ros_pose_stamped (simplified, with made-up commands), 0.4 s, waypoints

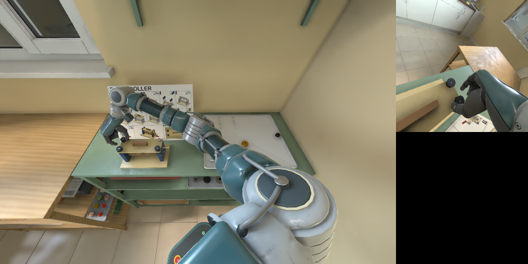R 621 1 120, -1 -3 -100, 7 100 -3, 22, tips 21 20 125, 15 71 125, 6 43 74, -10 41 66, -21 39 59. Base. Head -39 50. Camera 113 -51 619, 50 -40 -77, -63 -78 0
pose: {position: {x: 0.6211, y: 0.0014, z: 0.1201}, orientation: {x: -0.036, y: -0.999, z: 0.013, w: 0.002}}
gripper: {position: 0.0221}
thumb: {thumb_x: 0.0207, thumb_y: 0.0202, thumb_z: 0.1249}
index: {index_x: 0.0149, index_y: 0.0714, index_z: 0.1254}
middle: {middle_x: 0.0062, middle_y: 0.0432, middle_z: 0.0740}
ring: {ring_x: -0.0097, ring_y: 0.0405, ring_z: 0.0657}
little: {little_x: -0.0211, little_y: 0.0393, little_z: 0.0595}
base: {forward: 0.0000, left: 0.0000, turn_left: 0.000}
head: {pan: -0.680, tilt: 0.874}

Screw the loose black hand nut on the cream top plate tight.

pose: {position: {x: 0.6234, y: 0.0026, z: 0.1216}, orientation: {x: -0.034, y: -0.999, z: 0.012, w: 0.001}}
gripper: {position: 0.0074}
thumb: {thumb_x: 0.0063, thumb_y: 0.0285, thumb_z: 0.1227}
index: {index_x: 0.0143, index_y: 0.0719, index_z: 0.1251}
middle: {middle_x: 0.0061, middle_y: 0.0438, middle_z: 0.0738}
ring: {ring_x: -0.0097, ring_y: 0.0405, ring_z: 0.0658}
little: {little_x: -0.0209, little_y: 0.0393, little_z: 0.0595}
base: {forward: 0.0002, left: -0.0001, turn_left: 0.000}
